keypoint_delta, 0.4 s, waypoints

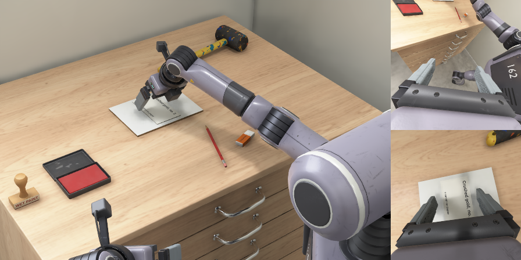R -86 974 1464, -34 83 45, 82 2 58, 94. L -65 816 755, 30 59 74, 95 -26 -18, 94. Camera 1011, 1 59 81, 100 -2 0

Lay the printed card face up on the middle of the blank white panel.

R519438477500501498500501498 L500500500
